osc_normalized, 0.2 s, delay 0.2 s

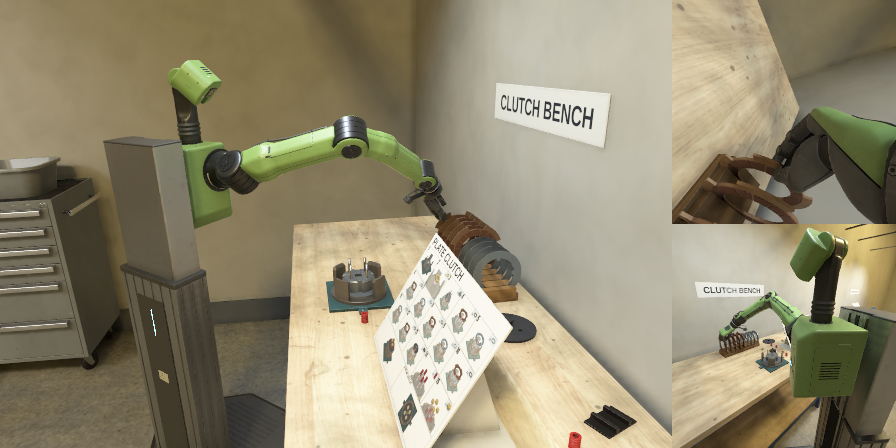R 561 -576 149, 35 -43 -83, 74 67 -2, 0, tips 15 40 123, 24 53 125, 5 53 125, -10 41 59. Base. Camera -850 -1195 646, 76 57 -32, 59 -81 -5

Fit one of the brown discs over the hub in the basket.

[0.003, -0.003, 0.082, 0.060, 0.014, 0.030, 1.00, 0.000, 0.000, 0.000, 0.000, 0.000, 0.000, 0.000, 0.000, 0.000, 0.000, 0.000, 0.000, 0.000, 0.000, 0.000]
